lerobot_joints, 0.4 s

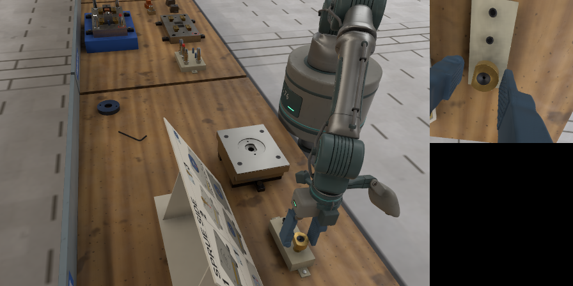R joints -56 64 58 0 58 -24, 435 604 921, 0 0 -100, -98 17 0, 49. Torso joints 263. Base. Camera 817 983 1584, -27 -73 -63, -95 31 4
{"j1.pos": -56.2, "j2.pos": 63.8, "j3.pos": 57.6, "j4.pos": 0.1, "j5.pos": 58.2, "j6.pos": -23.9, "grip.pos": 54, "t1.pos": 263.2, "forward.pos": 0.0, "left.pos": 0.0, "turn_left.pos": 0.0}

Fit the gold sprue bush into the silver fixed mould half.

{"j1.pos": -55.9, "j2.pos": 64.6, "j3.pos": 56.5, "j4.pos": 0.7, "j5.pos": 58.8, "j6.pos": -24.5, "grip.pos": 10, "t1.pos": 263.2, "forward.pos": 0.0, "left.pos": 0.0, "turn_left.pos": 0.0}
